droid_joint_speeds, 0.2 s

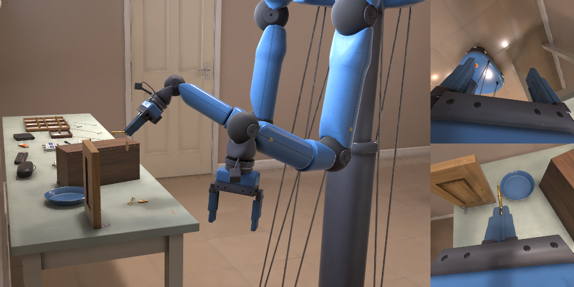R joints 31 -2 120 21 -77 154, 520 -383 251, 73 -2 -69, -3 -100 0, 3. L joints 12 1 114 1 -110 -143, 439 287 161, 8 0 -100, 74 -67 6, 94. Torso joints 804. Base. Camera 950 1344 615, -39 -89 -22, -92 39 2

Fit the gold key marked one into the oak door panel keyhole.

[-0.01, 0.01, -0.02, -0.01, 0.00, 0.01, 1.00, 0.00, 0.01, -0.02, 0.00, 0.00, 0.00, 0.00, 0.000, -0.007, 0.195, 0.00]
